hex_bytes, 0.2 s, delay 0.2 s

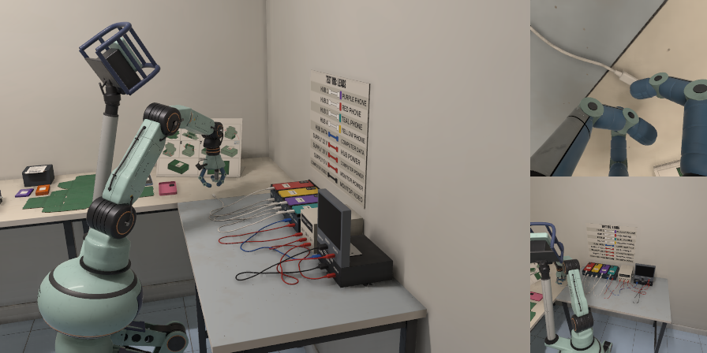R -231 664 1975, 0 100 0, -39 0 92, 32, tips 0 28 101, 19 11 133, -19 11 132. Base. Camera 710, -1 30 95, 100 2 0

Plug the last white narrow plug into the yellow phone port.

7FD8008C7806807831C6F800800800800800800800800800800800800
